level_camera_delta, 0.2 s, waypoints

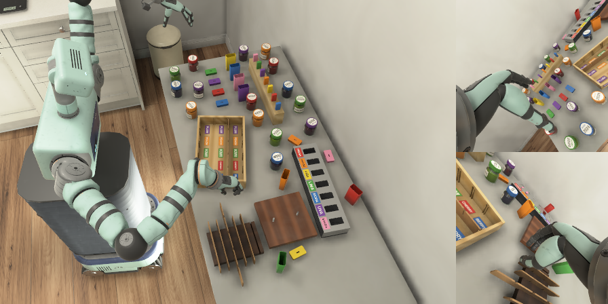R 9 1175 636, 2 100 -1, 99 -2 16, 22, tips 13 22 104, 18 57 105, 3 57 105. L -188 910 1211, 0 100 0, -100 0 -9, 81, tips 13 10 103, 18 -89 104, 3 -90 105. Base. Camera 2158, 0 82 57, 100 0 0

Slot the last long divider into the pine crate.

R501501447500500500499t500500500i500499500m499500500 L500500501500500500500 B500500500
